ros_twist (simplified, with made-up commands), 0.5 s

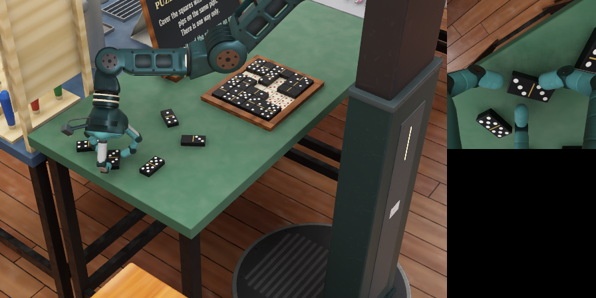R 380 413 17, 0 0 -100, 49 -87 0, 46, tips 0 -32 137, 27 16 136, -27 15 137. Base. Camera -661 1294 1168, 48 -60 -64, -78 -62 0

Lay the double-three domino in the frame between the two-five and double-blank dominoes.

twist: {linear: {x: 0.000, y: -0.001, z: -0.012}, angular: {x: 0.00, y: 0.00, z: 0.00}}
gripper: {position: 0.046}
thumb: {thumb_x: 0.000, thumb_y: 0.000, thumb_z: 0.000}
index: {index_x: 0.000, index_y: 0.000, index_z: 0.000}
middle: {middle_x: 0.000, middle_y: 0.000, middle_z: 0.000}
cmd_vel: {linear: {x: 0.000, y: 0.000}, angular: {z: 0.000}}
